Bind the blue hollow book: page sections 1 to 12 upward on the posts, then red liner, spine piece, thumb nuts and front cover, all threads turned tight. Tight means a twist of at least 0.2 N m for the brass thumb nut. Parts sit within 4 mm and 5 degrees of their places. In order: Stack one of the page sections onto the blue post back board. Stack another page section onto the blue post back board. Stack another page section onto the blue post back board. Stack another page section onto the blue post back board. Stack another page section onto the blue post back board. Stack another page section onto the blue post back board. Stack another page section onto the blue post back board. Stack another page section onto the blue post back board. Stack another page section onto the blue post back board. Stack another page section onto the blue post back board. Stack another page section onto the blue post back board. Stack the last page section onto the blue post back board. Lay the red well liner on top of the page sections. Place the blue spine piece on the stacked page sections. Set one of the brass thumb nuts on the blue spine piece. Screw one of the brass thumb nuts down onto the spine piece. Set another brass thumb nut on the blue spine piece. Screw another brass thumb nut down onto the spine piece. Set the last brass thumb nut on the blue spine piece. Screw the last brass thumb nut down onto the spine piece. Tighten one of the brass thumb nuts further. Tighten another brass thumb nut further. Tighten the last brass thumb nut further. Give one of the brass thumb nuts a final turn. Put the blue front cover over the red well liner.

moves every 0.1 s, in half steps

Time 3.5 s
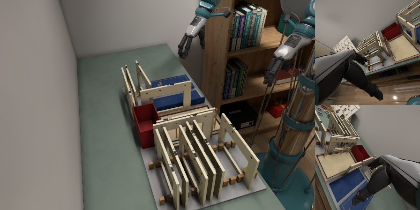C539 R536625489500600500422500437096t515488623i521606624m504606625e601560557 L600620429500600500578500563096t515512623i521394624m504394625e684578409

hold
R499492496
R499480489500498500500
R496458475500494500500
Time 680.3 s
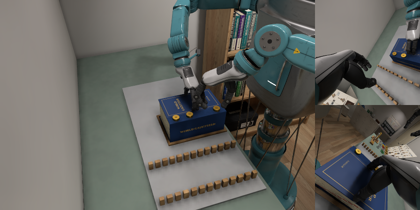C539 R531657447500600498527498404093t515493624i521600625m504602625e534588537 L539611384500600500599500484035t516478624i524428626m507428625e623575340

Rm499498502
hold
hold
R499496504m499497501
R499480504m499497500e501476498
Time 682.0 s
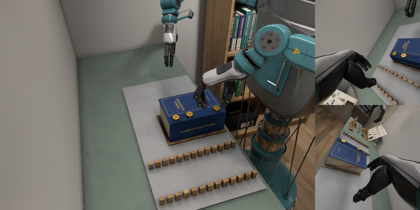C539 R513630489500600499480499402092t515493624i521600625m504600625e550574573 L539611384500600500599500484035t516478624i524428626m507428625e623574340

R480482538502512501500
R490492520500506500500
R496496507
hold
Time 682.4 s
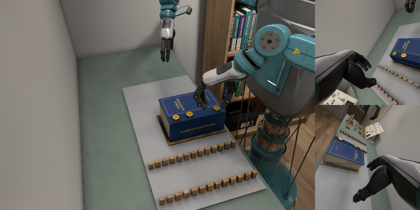C539 R510628493500600499476499403092t515493624i521600625m504600625e553574576 L539611384500600500599500484035t516478624i524428626m507428625e623574340

hold
hold
hold
hold
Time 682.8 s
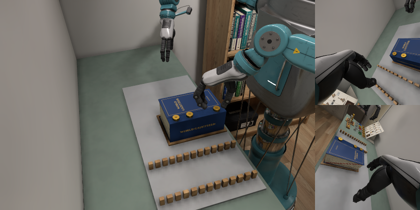C539 R510628493500600500476500403092t515493624i521600625m504600625e553574576 L539611384500600500599500484035t516478624i524428626m507428625e623574340

hold
hold
hold
hold
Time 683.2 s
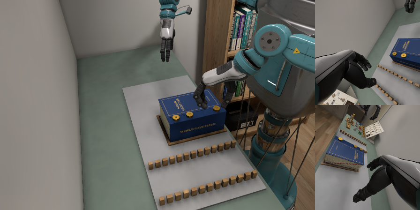C539 R510628493500600500476500403092t515493624i521600625m504600625e553574576 L539611384500600500599500484035t516478624i524428626m507428625e623574340

done
